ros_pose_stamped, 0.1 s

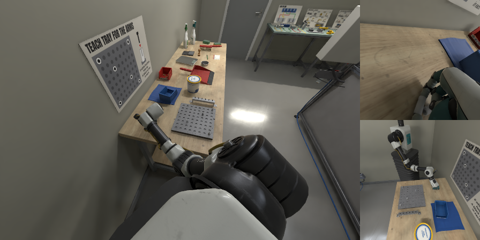R 556 -284 896, 0 0 -100, 92 -40 0, 14, tips 17 26 107, 18 67 107, 7 44 67, -9 40 59, -21 39 54. Base. Head -43 50. Camera 49 -55 1542, 47 -43 -77, -68 -74 0
pose: {position: {x: 0.5564, y: -0.2839, z: 0.8964}, orientation: {x: -0.837, y: -0.547, z: 0.001, w: 0.001}}
gripper: {position: 0.0142}
thumb: {thumb_x: 0.0171, thumb_y: 0.0258, thumb_z: 0.1067}
index: {index_x: 0.0177, index_y: 0.0665, index_z: 0.1075}
middle: {middle_x: 0.0066, middle_y: 0.0436, middle_z: 0.0666}
ring: {ring_x: -0.0094, ring_y: 0.0399, ring_z: 0.0589}
little: {little_x: -0.0210, little_y: 0.0394, little_z: 0.0538}
base: {forward: 0.0000, left: 0.0000, turn_left: 0.000}
head: {pan: -0.744, tilt: 0.875}

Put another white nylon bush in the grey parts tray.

pose: {position: {x: 0.5541, y: -0.2845, z: 0.9047}, orientation: {x: -0.821, y: -0.571, z: 0.000, w: -0.003}}
gripper: {position: 0.0000}
thumb: {thumb_x: 0.0175, thumb_y: 0.0279, thumb_z: 0.1050}
index: {index_x: 0.0184, index_y: 0.0620, index_z: 0.1058}
middle: {middle_x: 0.0066, middle_y: 0.0436, middle_z: 0.0646}
ring: {ring_x: -0.0095, ring_y: 0.0405, ring_z: 0.0576}
little: {little_x: -0.0209, little_y: 0.0404, little_z: 0.0524}
